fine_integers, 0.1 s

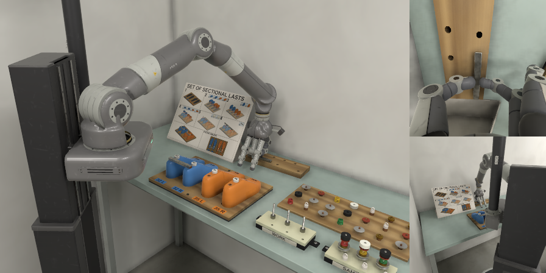R 574 452 32, 0 0 -100, -60 -80 0, 6, tips 0 -17 158, 30 110 169, 0 13 160, -30 109 169. Base. Camera 346 -962 709, -1 92 -38, 100 1 1
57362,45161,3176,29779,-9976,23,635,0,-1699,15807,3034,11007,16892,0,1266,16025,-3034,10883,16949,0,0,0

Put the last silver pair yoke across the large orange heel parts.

57370,45185,4001,29776,-9974,21,0,0,-940,15400,3034,10850,16990,0,140,15403,-3034,10464,17184,4,0,0
